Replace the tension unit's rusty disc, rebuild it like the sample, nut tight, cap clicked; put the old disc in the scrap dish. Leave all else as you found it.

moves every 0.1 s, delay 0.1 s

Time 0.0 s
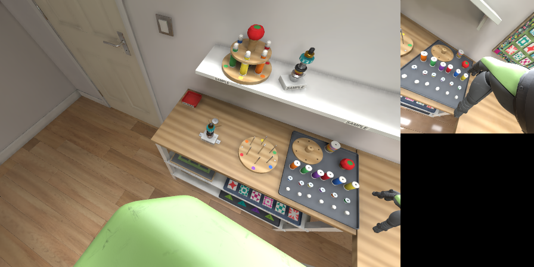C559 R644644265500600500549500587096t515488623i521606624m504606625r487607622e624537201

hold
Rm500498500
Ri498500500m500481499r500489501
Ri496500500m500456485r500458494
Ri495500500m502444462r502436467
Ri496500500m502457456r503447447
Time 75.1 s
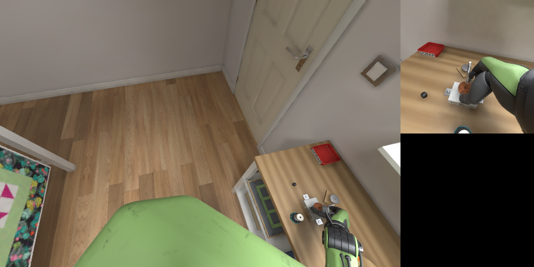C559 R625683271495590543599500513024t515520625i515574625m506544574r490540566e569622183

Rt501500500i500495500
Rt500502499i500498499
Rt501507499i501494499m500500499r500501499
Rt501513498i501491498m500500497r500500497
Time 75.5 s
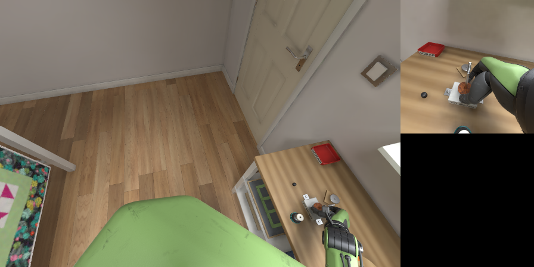C559 R625683271495590543599500513023t515520624i515572625m506544574r490540566e569622183

Rt501512498i501490498
Rt501512498i501489498m500500497r500500497
R500498500m500500497r500500497
R500495500500501500500m500500497
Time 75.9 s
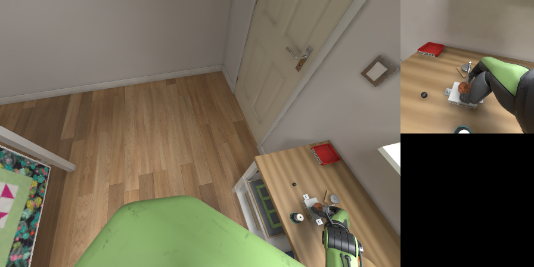C559 R625683271495590543599500513020t515522624i515571625m506544571r490540562e569622183

R500488500500502500500m500500497r500500497
R499481500500502500500
R499474500500503500500m500500497r500501497
R500469500500505500500
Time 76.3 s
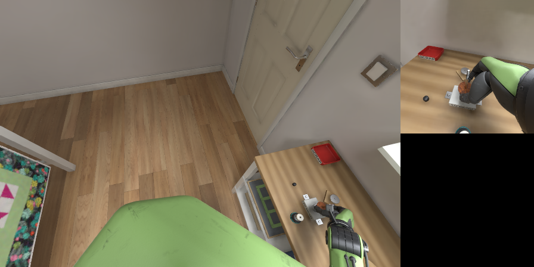C559 R625676271496590543600500510021t515522625i515571625m506544567r490540559e571620181

R500466500500506500500
R499465500500507500500i501490498m500500497r500501499
R499466500500507500500
R498467502499507500500
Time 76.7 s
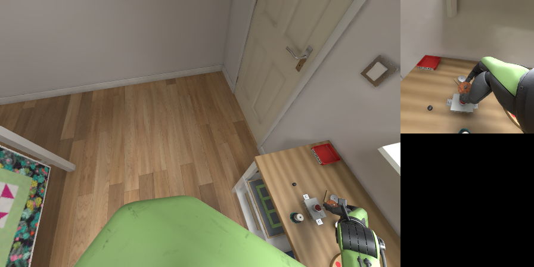C559 R625661271500590544600500500021t515522625i515571625m506544564r490542557e576616179

R494471509494504500500m500501499r500501499
R490475516489499500500
R488480521488493500500
R489484522488489500500
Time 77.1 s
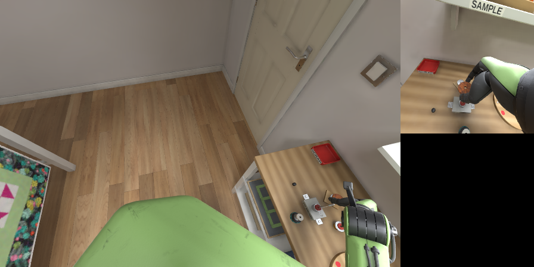C559 R622649275501594534600500498021t515522625i515571625m506545563r490543556e578619186

R490487521490487500500
R491488520491486499500
R493488519492485499500
R493489520492485498500
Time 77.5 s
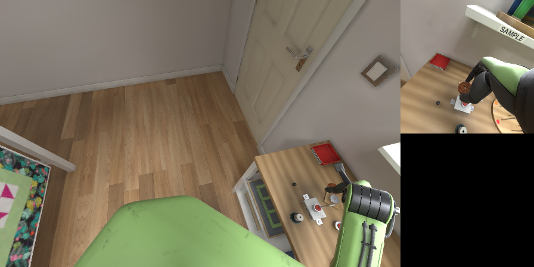C559 R618643283497598519598500518021t515522625i515571625m506545563r490543556e576625202

R494489520493485498500
R495489520494485498500
R496491518495486498500
R497493515496488498500
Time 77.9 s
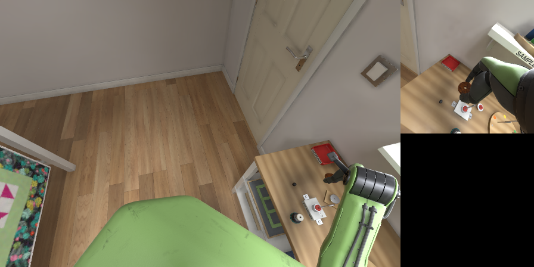C559 R616639291497600508592500540021t515522625i515571625m506545563r490543556e574627214

R498496508
R499498502499498500500
hold
hold
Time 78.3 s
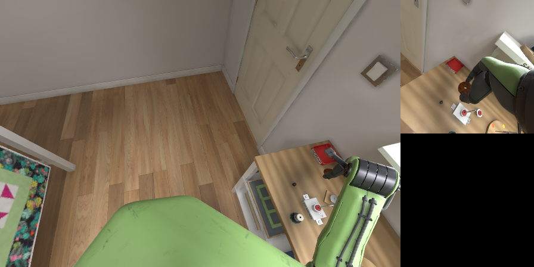C559 R615637294498600504588500548021t515522625i515571625m506545563r490543556e574627220

hold
R500503501e500503500
R500508500e500509500
R499514500e500515500
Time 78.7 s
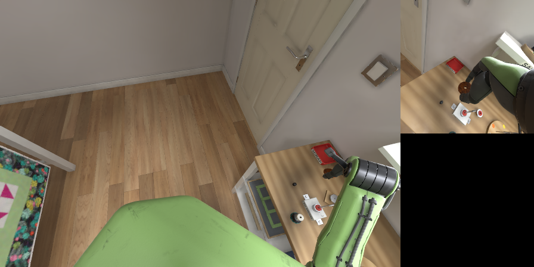C559 R615637294498600504588500548021t515522625i515571625m506545563r490543556e574626220

R500519500e500519499
R500524500e499521498
R500526500e498522497
R499523500e499521499
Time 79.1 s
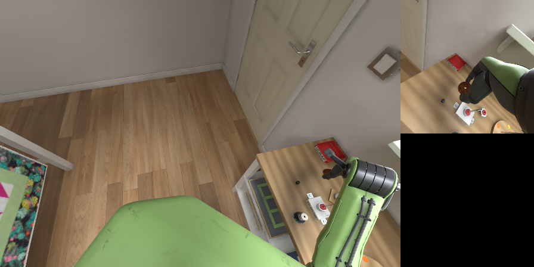C559 R615639294497600504588500548021t515522625i515571625m506545563r490543556e573626219

R500520500e500520500
R500519501e500520500
R500520501e500520500
R500519500e500520500
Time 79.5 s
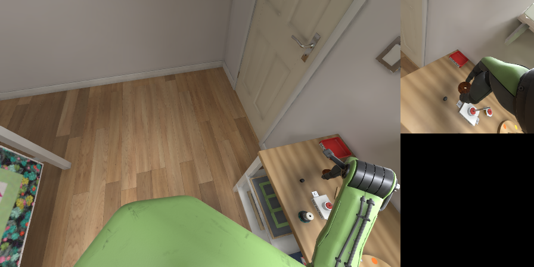C559 R615639294497600505588500548021t515522625i515571625m506545563r490543556e573626219

R499519500e500520500
R499520500e500520500
R500520500e500520500
R500519500e500520500
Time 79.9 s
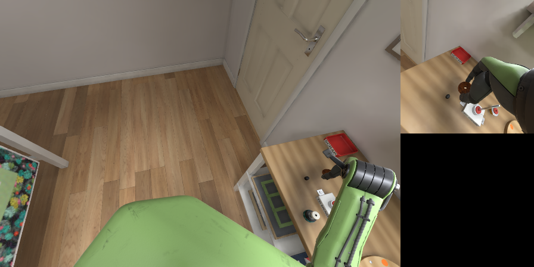C559 R615639294497600505588500548021t515522625i515571625m506545563r490543556e573626219

R500519500e500520500
R500520500e500520500
R500520500e500520500
R500519500e500520500
